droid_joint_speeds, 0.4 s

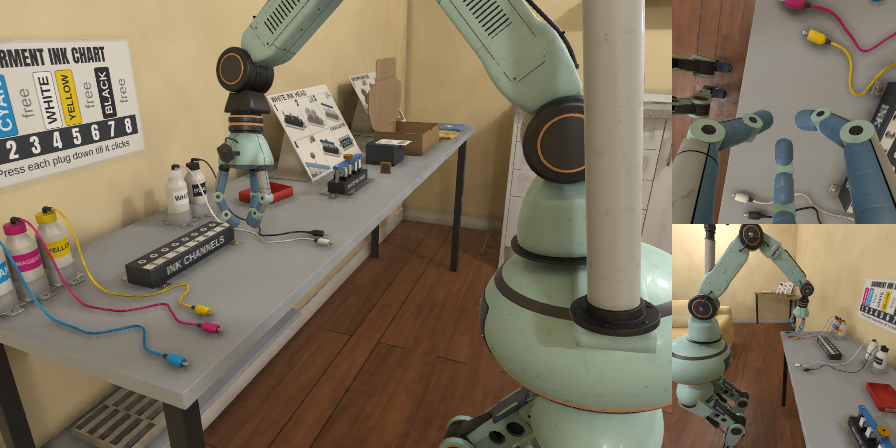R joints -7 23 101 16 50 12, 459 114 135, -6 22 -97, 96 -26 -12, 24, tips 0 -20 146, 17 10 146, -17 10 146. Torso joints 247. Base. Camera -29 779 431, 40 -84 -36, -91 -42 -2

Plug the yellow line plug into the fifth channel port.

[-0.38, 0.81, -1.25, -0.35, 0.90, 0.37, 0.83, 0.000, 0.000, 0.000, 0.000, 0.000, 0.000, 0.000, 0.000, 0.000, 0.000, 0.000, 0.000, 0.000]
